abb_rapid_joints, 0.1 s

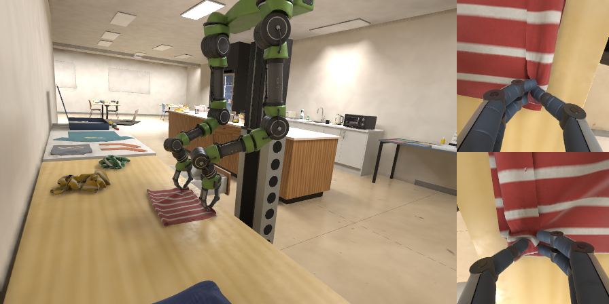R joints -14 -14 86 9 -107 14, 270 -160 831, 6 0 -100, 100 -1 6, 12, tips 0 -15 145, 12 14 146, -12 14 146. L joints -21 -14 86 13 -105 21, 263 127 831, 6 0 -100, -100 1 -6, 0, tips 0 5 145, 12 -3 146, -12 -6 148. Torso joints 835. Base. Camera 784 1032 1309, -54 -81 -21, -84 54 7
T_ROB_R: MoveAbsJ [-13.9,-14.5,85.7,8.9,-107.0,14.4], vmax, fine, tool0;
T_ROB_R: g_MoveTo 12.0;
T_ROB_R: Set_thumb [0.0,-15.0,145.0];
T_ROB_R: Set_index [11.5,14.2,146.1];
T_ROB_R: Set_middle [-11.5,14.2,146.4];
T_ROB_L: MoveAbsJ [-21.5,-14.2,85.5,12.7,-105.4,20.6], vmax, fine, tool0;
T_ROB_L: g_MoveTo 0.0;
T_ROB_L: Set_thumb [0.0,4.8,145.2];
T_ROB_L: Set_index [11.5,-2.8,145.9];
T_ROB_L: Set_middle [-11.5,-5.9,148.3];
Set_torso [834.7];
Set_base [0.0,0.0,0.0];

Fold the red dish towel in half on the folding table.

T_ROB_R: MoveAbsJ [-14.2,-15.8,88.7,9.0,-107.4,14.7], vmax, fine, tool0;
T_ROB_R: g_MoveTo 24.9;
T_ROB_R: Set_thumb [0.0,-22.3,145.4];
T_ROB_R: Set_index [11.5,21.5,146.5];
T_ROB_R: Set_middle [-11.5,21.0,146.8];
T_ROB_L: MoveAbsJ [-22.2,-16.5,89.7,12.5,-105.0,21.5], vmax, fine, tool0;
T_ROB_L: Set_thumb [0.0,-23.8,126.8];
T_ROB_L: Set_index [11.5,17.0,133.7];
T_ROB_L: Set_middle [-11.5,19.5,133.5];
Set_base [-0.1,-0.1,0.0];
